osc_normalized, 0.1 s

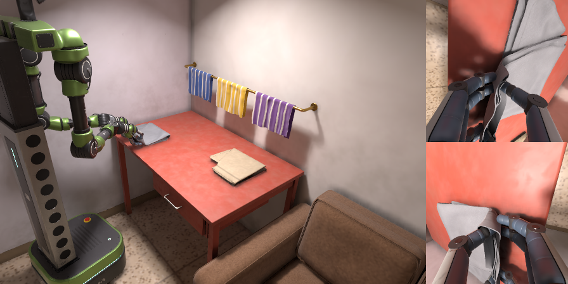R 506 -72 816, 51 -11 -85, -85 9 -52, 0, tips 0 -5 141, 12 8 144, -12 9 144. L 532 60 816, 51 -11 -85, 85 -2 52, 0, tips 0 8 143, 12 -9 145, -12 -8 144. Base. Camera -530 -1486 1747, 69 54 -47, 63 -77 4

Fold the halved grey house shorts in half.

[-0.021, 0.002, -0.005, 0.005, 0.011, 0.001, 1.00, 0.000, 0.000, 0.000, 0.000, 0.000, 0.000, 0.000, 0.000, 0.000, -0.015, -0.001, -0.006, 0.007, 0.028, 0.000, 1.00, 0.000, 0.000, 0.000, 0.000, 0.000, 0.000, 0.000, 0.000, 0.000, 0.000, 0.000, 0.000]
